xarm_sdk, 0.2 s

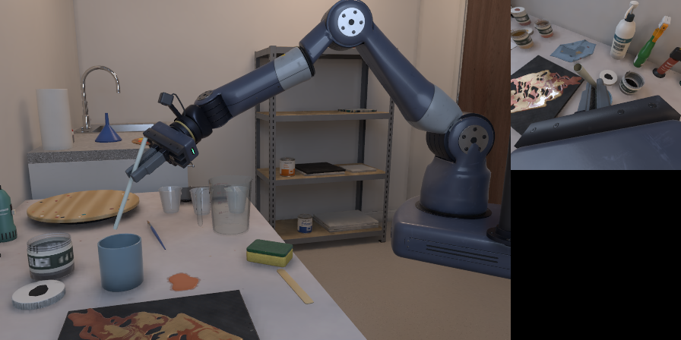R 586 491 228, 26 81 -52, 95 -11 29, 7. Camera -12 1022 390, 51 -84 -20, -86 -52 -1
arm.set_servo_cartesian([585.8, 491.0, 227.7, 150.8, -53.1, 107.5])
arm.set_gripper_position(53)

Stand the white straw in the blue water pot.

arm.set_servo_cartesian([583.6, 491.4, 194.6, 150.9, -53.0, 107.4])
arm.set_gripper_position(35)
